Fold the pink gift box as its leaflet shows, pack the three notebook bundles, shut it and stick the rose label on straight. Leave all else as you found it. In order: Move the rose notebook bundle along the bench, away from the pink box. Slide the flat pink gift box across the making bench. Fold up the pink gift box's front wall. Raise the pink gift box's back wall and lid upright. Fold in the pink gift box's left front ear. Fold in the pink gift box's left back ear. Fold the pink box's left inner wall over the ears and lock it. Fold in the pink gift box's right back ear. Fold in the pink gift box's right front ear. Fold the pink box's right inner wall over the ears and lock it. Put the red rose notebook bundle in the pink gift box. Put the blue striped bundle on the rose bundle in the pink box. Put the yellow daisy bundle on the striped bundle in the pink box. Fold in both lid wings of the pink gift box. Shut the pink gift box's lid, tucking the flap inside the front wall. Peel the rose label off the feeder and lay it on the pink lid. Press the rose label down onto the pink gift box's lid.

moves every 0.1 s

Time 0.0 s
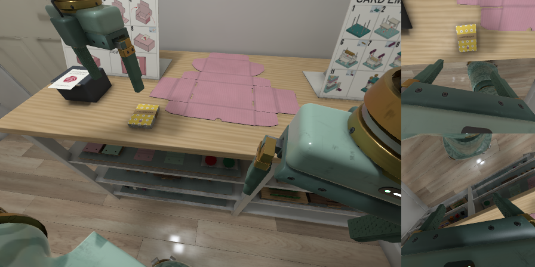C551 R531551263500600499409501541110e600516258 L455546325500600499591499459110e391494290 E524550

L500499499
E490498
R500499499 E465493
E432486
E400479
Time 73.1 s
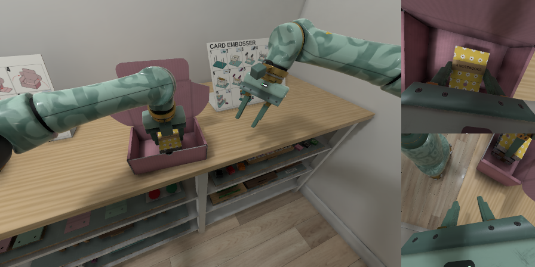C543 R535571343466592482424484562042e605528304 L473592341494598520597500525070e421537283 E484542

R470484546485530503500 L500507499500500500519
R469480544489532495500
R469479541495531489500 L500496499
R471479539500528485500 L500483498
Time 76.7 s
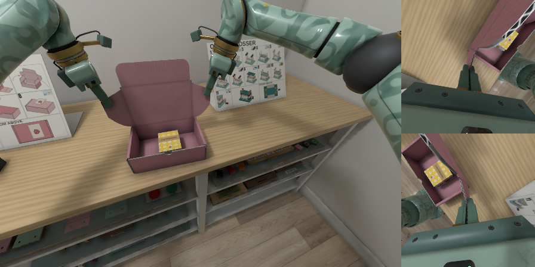C543 R508561365469595502507500600002e577521315 L433560346516598511556500417002e405535275 E484542

R493499481499545500500 L515499488500455499500
R491499481499545501500 L516499489500455499500
R489500482500546501500 L518499491501454499500
R488501483502545502500 L518500492503455499500
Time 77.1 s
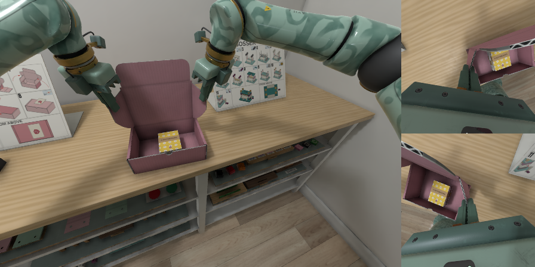C543 R504561357478595524572499569002e580519314 L440560341504598520597501477002e401530272 E484542

R486502485503545503500 L519501495504455499500
R486504486505543505500 L518503495507457498500e507485501
R490510484514534509500 L516508490517466499500e495494495
R497516479523523512500 L513514483527477502500e483503489
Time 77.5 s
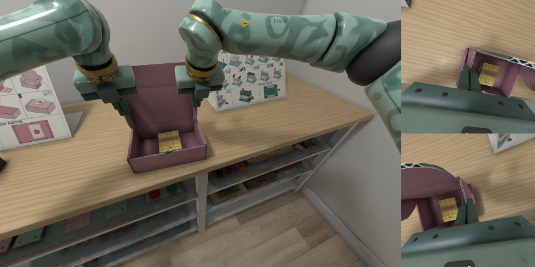C543 R499563351491589545598501518002e574517314 L447562339489594532594499535002e402524272 E484542

R503519480525510510500 L508516481528490504500e480510488
R506518485522500507500 L503516484524500506500e484515491
R506518488521496504500e506496498 L500515486521505508500
R507516488519493502500e497475492 L499514487518507509500
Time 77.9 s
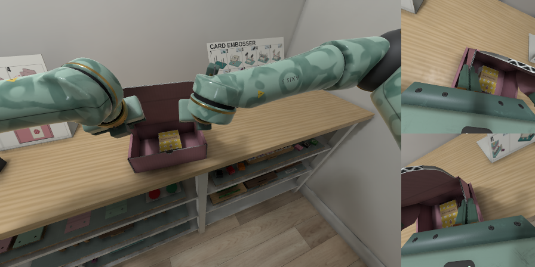C543 R500570344485566574599506515002e577518314 L449569332480575563593494537002e394529267 E484542

R509510493512489497500e501466487 L496507490510511510500
R509505498506487493500e507475488 L494502494503513510500
R507502500502492495500e507489493 L496500499500508506500
L498499500
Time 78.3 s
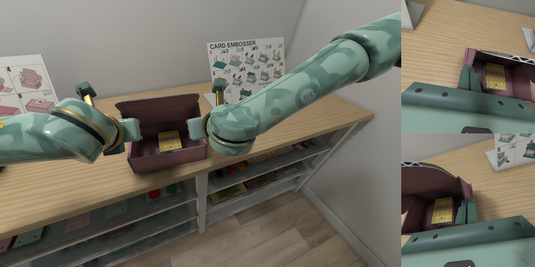C543 R502572342477557579595497530002e578508310 L448572329481567572597504522002e391533265 E484542

hold
hold
L500499499500500500500
hold
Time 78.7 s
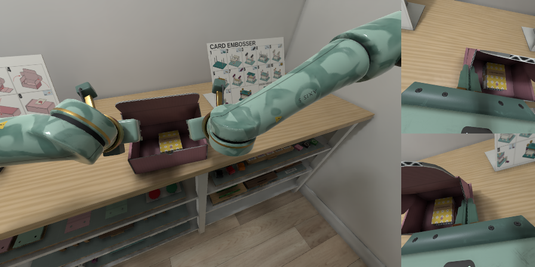C543 R502573342477557579595497530002e578508310 L448572329481567572598504522002e391533265 E484542

L500499500
hold
hold
L500499499500500500500
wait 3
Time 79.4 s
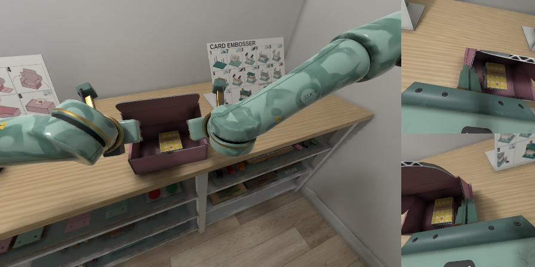C543 R503573342477557579595497530002e578508310 L448572329481567572598505522002e391533265 E484542

L500499500500500500520
hold
hold
hold
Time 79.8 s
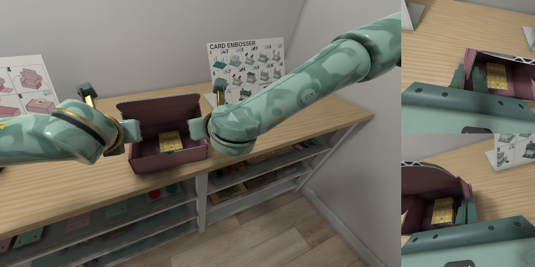C543 R503573342477557579595497530002e578508310 L448572329481567572598505522022e391533265 E484542

R500501500 L501496496500500499500
R499501500 L503484485499499498500
L504475477497500498500
R499500500 L503477478495500498500
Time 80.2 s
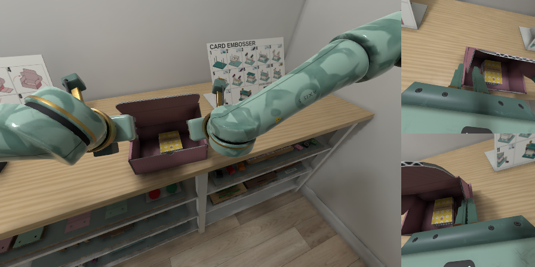C543 R502573342477557579595497530002e578508310 L449565323482569570598503522022e390528263 E484542

L493486482490500498500
L472493484482500496500
L464491486477503497521
L483475493482513503500
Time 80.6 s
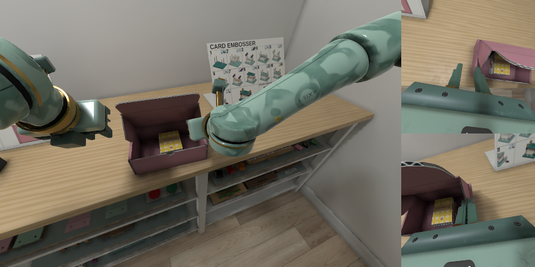C543 R502573342477557579595497530002e578508310 L440561317487585551598504518041e384524255 E484542

L511459501489524509532
L529453507492531513500
L534455512492533515514
L533461518492533516500e538482528
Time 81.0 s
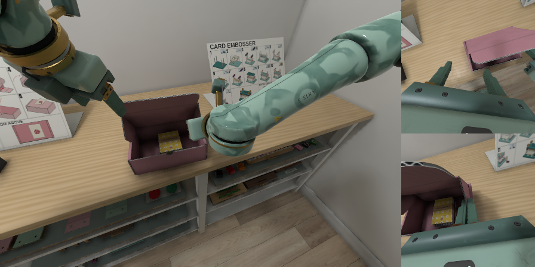C543 R502573342477557579595497530002e578508310 L451542320493589545594521473073e392514260 E484542

L531467523493533516503
L528476529495534517500
L524484533496534518500
L521495535498533518500
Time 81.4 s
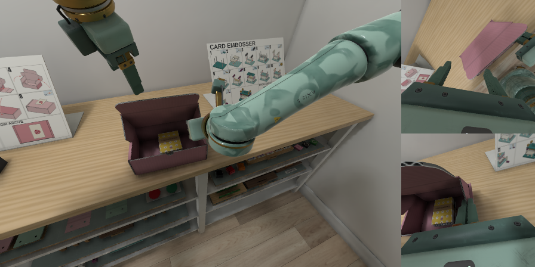C543 R502573343477557579595497530002e578508310 L462533333492591540563536431076e409511272 E484542

L520504534499531517500
L517514531501528516500
L513519522501523513500e519528516
L509521504502513508500e504521508
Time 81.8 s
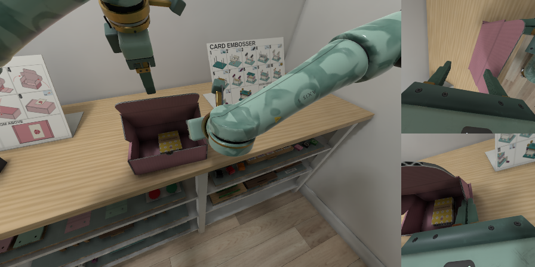C543 R502572342477557579595497530002e578508310 L468539343489590543525544414076e422519280 E484542

L506520489e492514501
L504521484e488512499
L503525487
L501528494
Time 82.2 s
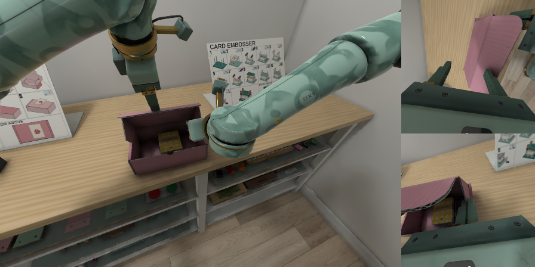C543 R502573342477556579595497530002e577508310 L470547337489589544523546414076e418524280 E484542

L499526499
L499517502
hold
hold
